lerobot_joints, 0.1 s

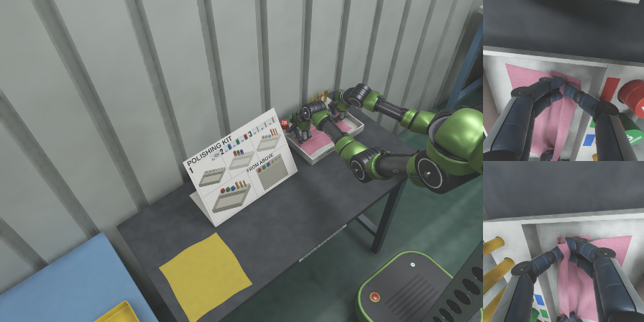R joints -13 28 63 -15 -41 -160, 734 -92 888, 20 0 -98, -98 -1 -20, 0, tips 0 -5 143, 12 8 146, -12 8 145. L joints -11 36 53 -10 -49 -165, 735 114 888, 0 0 -100, 100 1 0, 0, tips 0 9 143, 12 -7 145, -12 -7 145. Torso joints 699. Base. Camera -175 963 2321, 53 -32 -78, -59 -80 -8
{"right_j1.pos": -13.4, "right_j2.pos": 28.0, "right_j3.pos": 62.7, "right_j4.pos": -15.4, "right_j5.pos": -41.0, "right_j6.pos": -160.1, "right_grip.pos": 0, "right_thumb_x.pos": 0.0, "right_thumb_y.pos": -5.4, "right_thumb_z.pos": 143.0, "right_index_x.pos": 11.5, "right_index_y.pos": 7.8, "right_index_z.pos": 145.6, "right_middle_x.pos": -11.5, "right_middle_y.pos": 8.0, "right_middle_z.pos": 145.0, "left_j1.pos": -10.5, "left_j2.pos": 35.6, "left_j3.pos": 53.1, "left_j4.pos": -9.5, "left_j5.pos": -49.4, "left_j6.pos": -165.0, "left_grip.pos": 0, "left_thumb_x.pos": 0.0, "left_thumb_y.pos": 8.7, "left_thumb_z.pos": 143.1, "left_index_x.pos": 11.5, "left_index_y.pos": -7.2, "left_index_z.pos": 144.9, "left_middle_x.pos": -11.5, "left_middle_y.pos": -6.9, "left_middle_z.pos": 145.0, "t1.pos": 699.4, "forward.pos": 0.0, "left.pos": 0.0, "turn_left.pos": 0.0}

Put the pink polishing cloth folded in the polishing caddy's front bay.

{"right_j1.pos": -13.4, "right_j2.pos": 28.0, "right_j3.pos": 62.7, "right_j4.pos": -15.4, "right_j5.pos": -41.0, "right_j6.pos": -160.1, "right_grip.pos": 0, "right_thumb_x.pos": 0.0, "right_thumb_y.pos": 4.0, "right_thumb_z.pos": 138.4, "right_index_x.pos": 11.5, "right_index_y.pos": -1.9, "right_index_z.pos": 141.9, "right_middle_x.pos": -11.5, "right_middle_y.pos": 0.2, "right_middle_z.pos": 142.1, "left_j1.pos": -10.5, "left_j2.pos": 35.6, "left_j3.pos": 53.2, "left_j4.pos": -9.5, "left_j5.pos": -49.4, "left_j6.pos": -165.0, "left_grip.pos": 0, "left_thumb_x.pos": 0.0, "left_thumb_y.pos": -1.3, "left_thumb_z.pos": 139.1, "left_index_x.pos": 11.5, "left_index_y.pos": 0.8, "left_index_z.pos": 141.9, "left_middle_x.pos": -11.5, "left_middle_y.pos": 0.9, "left_middle_z.pos": 141.9, "t1.pos": 699.4, "forward.pos": 0.1, "left.pos": 0.2, "turn_left.pos": 0.0}
